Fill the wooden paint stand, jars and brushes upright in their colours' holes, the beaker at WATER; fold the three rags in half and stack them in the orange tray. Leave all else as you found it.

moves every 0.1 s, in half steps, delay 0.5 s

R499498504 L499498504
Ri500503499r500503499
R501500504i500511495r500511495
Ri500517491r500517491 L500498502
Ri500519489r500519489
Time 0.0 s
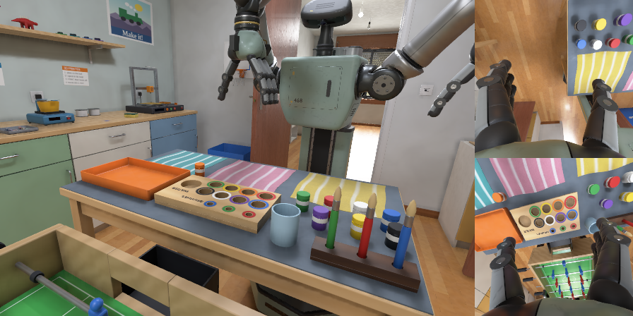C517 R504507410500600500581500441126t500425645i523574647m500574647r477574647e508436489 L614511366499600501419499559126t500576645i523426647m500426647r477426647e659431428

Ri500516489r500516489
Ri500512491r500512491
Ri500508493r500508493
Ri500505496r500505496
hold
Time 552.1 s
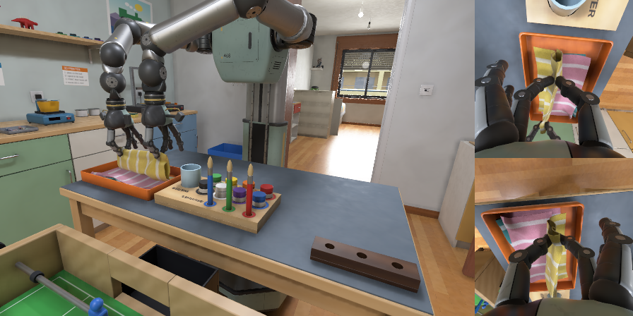C517 R399560461501600503545497589000t500491645i523577645m500508648r477587641e388453525 L438553438501600503455503411000t500511646i523422645m500494647r477422645e505446433

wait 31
L502496502
R503496504 L503494504
R503494505 L505492505
R504490507 L506492507
R506488509 L506488511
R506488511498500500500 L505486513498500500500
R505488513 L505484515
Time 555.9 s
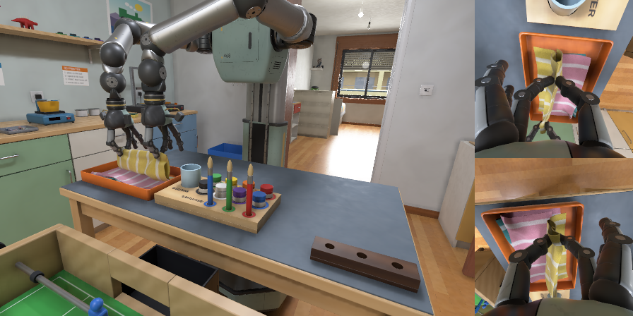C517 R399560461501600503545497589000t500491645i523577645m500508648r477587641e388453525 L438553438501600503455503411000t500511646i523422645m500494647r477422645e504446434

R505486515498500500500 L506482517498500500500
R506484517 L508480519
R508484517498500500500 L508480517498500502500
R507482515498500502500 L508480517
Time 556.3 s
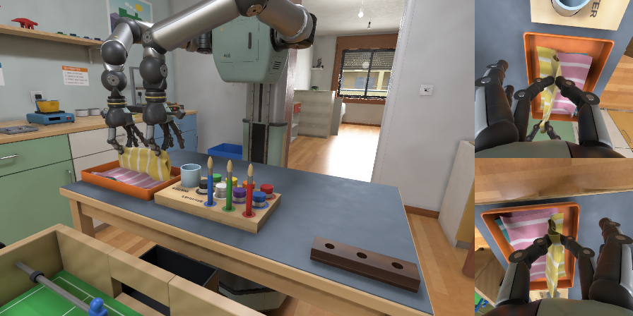C517 R399558463501600502545497589000t500491645i523577645m500508648r477587641e387452526 L439551439501600503455503411000t500511646i523422645m500494647r477422645e505445433

R507482513498500502500 L507478515498500500500
R506480509 L507478515
R504478509 L507476513
R506478507 L506476511
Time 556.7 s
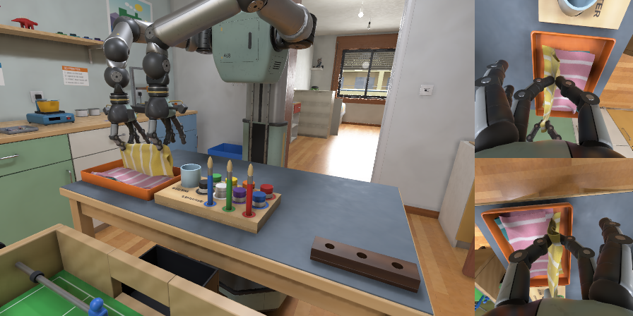C517 R400555466501600501545499589000t500491645i523577645m500508648r477587641e385451530 L440548443501600501455501411000t500511646i523422645m500494647r477422645e506443433

R506478507 L506476509
R505478505e502484500 L508476509
R505478505 L508474509
R506478507 L506474511
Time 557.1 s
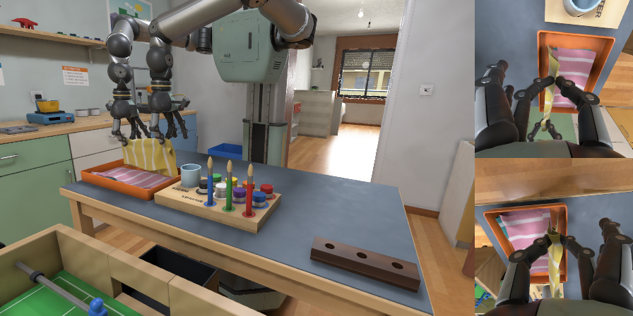C517 R401552468500600500545500589000t500491645i523577645m500508648r477587641e383448533 L441543446500600500455500411000t500511646i523422645m500494647r477422645e507440432

R506476507 L506476511
R506480511 L509480512
R509484514 L512482516
R512490518 L512488520
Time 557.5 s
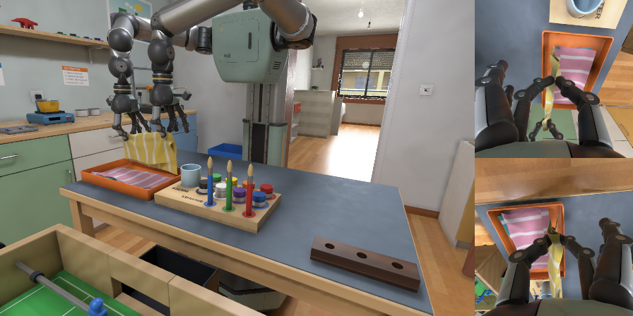C517 R401547469500600500545500589000t500491645i523577645m500508648r477587641e383445535 L442538448500600500455500411000t500511646i523422645m500494647r477422645e509437432

R513494522 L513494524e500492502
R513496524 L513498524
R513496524 L513498524
R513498524 L513498524
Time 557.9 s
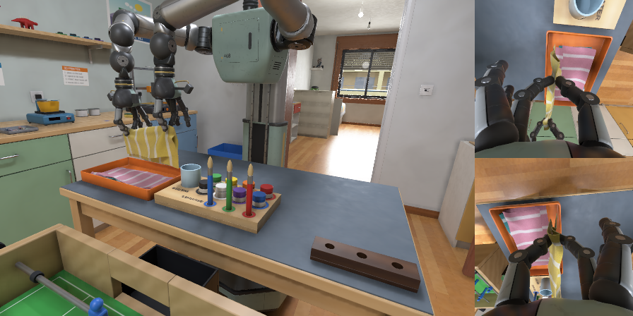C517 R402543471500600500545500589000t500491645i523577645m500508648r477587641e382443536 L443534450500600500455500411000t500511646i523422645m500494647r477422645e510434432

R513500522 L513500524
R515504521 L513504522
R512508520 L512508520
R509514514 L509516514
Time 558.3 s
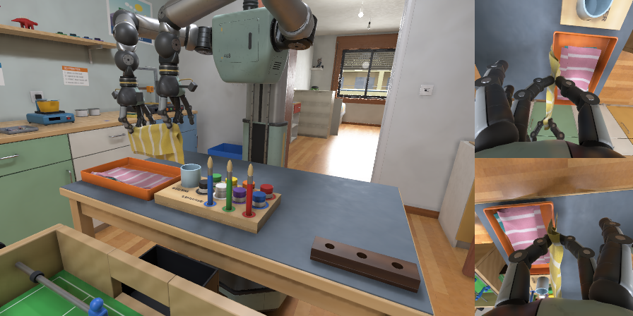C517 R404542476500600500545500589000t500491645i523577645m500508648r477587641e381442539 L445533455500600500455500411000t500511646i523422645m500494647r477422645e510432432

R506520509 L506522509
R505524505 L505524503
R502524502 L504522501
R501520496 L501520496
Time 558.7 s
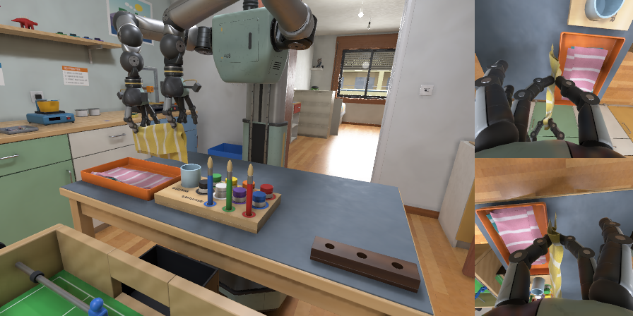C517 R407543480500600500545500589000t500491645i523577645m500508648r477587641e380443542 L448534459500600500455500411000t500511646i523422645m500494647r477422645e511433432

R498516490 L498518490
R495510485 L495512485
R492506481 L494506479
R492502479498500500500 L492502479
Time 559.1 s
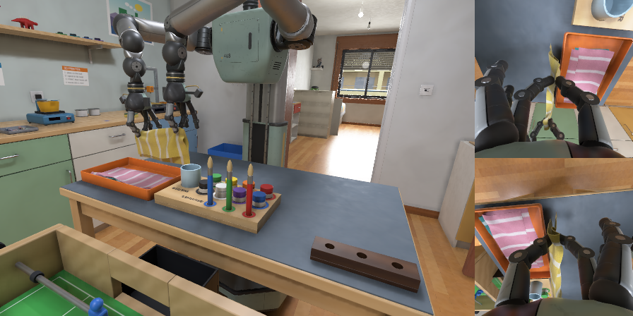C517 R407548482500600500545500589000t500491645i523577645m500508648r477587641e379445543 L449538461500600500455500411000t500511646i523422645m500494647r477422645e510436432

R492500479 L492502479
R492502479 L492502479
R492504481e512498477 L494504479
R494506483 L494508479
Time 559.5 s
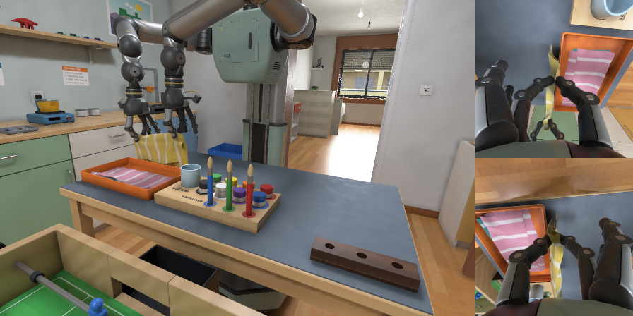C517 R406551479500600500545500589000t500491645i523577645m500508648r477587641e380448541 L447542458500600500455500411000t500511646i523422645m500494647r477422645e509438432

R494506483 L494510481
R493508485 L494510481
R493508485 L492512483
R495510487 L492512483
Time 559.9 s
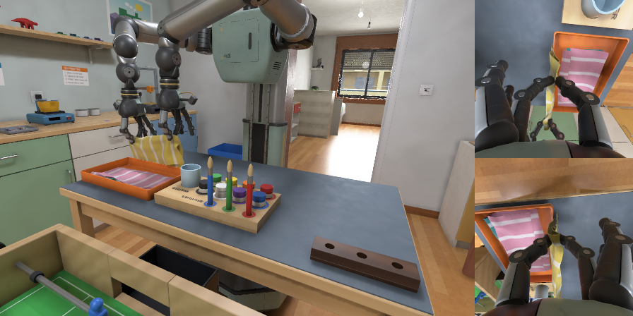C517 R404552475500600500545500589000t500491645i523577645m500508648r477587641e381448538 L445543454500600500455500411000t500511646i523422645m500494647r477422645e509439432

R495510487 L494512483
R495508487502500500500 L494512483
R495506487 L494512483
R496506489 L495510485502500500500
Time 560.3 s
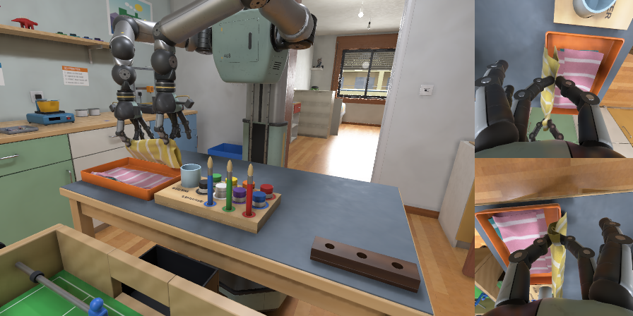C517 R402554471500600500545500589000t500491645i523577645m500508648r477587641e382448535 L443545449500600500455500411000t500511646i523422645m500494647r477422645e508441432

R496506491 L495508487
R498504492500500500500 L498506490
R499504494 L498504492
R499502496 L499504494
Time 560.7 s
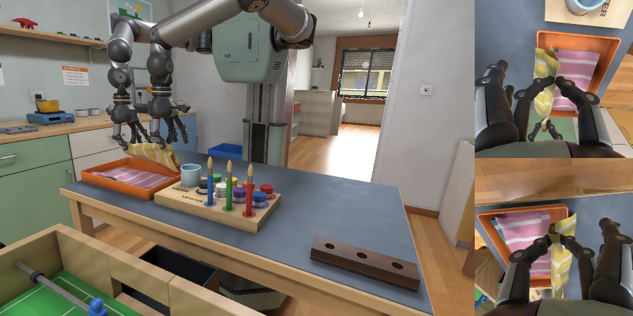C517 R400556468501600500545499589000t500491645i523577645m500508648r477587641e384450532 L441549445500600500455500411000t500511646i523422645m500494647r477422645e507443432

L502502498
R502498500
hold
hold
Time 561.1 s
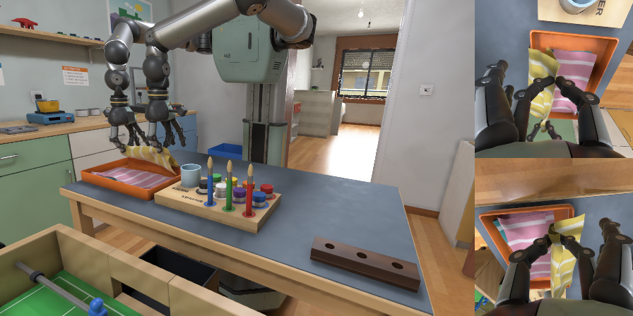C517 R399558465501600501545499589000t500491645i523577645m500508648r477587641e385451530 L439551443501600501455502411000t500511646i523422645m500494647r477422645e506445433

R502500500502500500500 L502500500
L502500498
R500502498 L499502496502500500500
R499502496 L499504494
R499504494502500500500 L498506492
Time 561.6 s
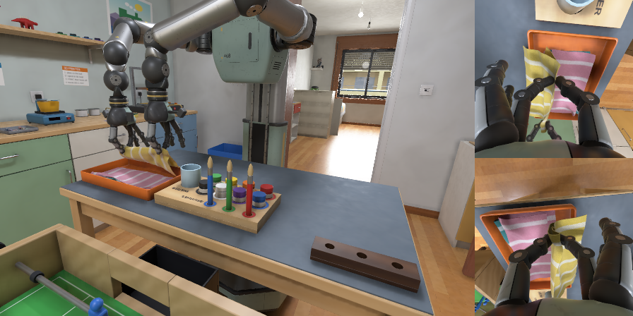C517 R399558465501600501545499589000t500491645i523577645m500508648r477587641e385452529 L439551442501600501455501411000t500511646i523422645m500494647r477422645e505445433

R498504492 L496508489502500500500
R496506491502500500500 L495508487
R496506491 L495508485502500500500
R498508490502500500500 L495510485
